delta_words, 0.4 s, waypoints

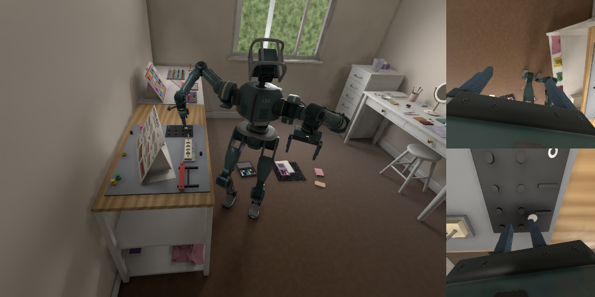R -228 832 1433, 11 99 4, -33 0 94, 33. L 396 587 810, 0 100 0, -92 0 40, 110. Base. Camera 906, 4 59 81, 100 -7 0

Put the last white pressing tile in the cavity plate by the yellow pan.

R right 6 down 20 away 34 cw 4 L right 0 B500500500
